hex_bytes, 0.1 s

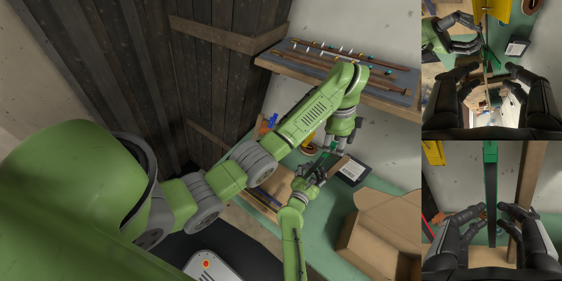R 421 608 357, 63 1 77, 77 -1 -63, 19, tips 18 -17 147, 18 17 147, -18 17 147, -18 -18 148. L 437 451 356, 42 90 -11, 65 -22 73, 45, tips 19 31 147, 18 -30 147, -18 -30 147, -18 30 147. Base. Camera 788, -1 76 65, 100 1 0

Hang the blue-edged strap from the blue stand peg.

8057F67AD7C17C184ED008007F480180080C8018008187FE8007F48038037FE7D0800800800A35800800800800800800800800800800800800800800800
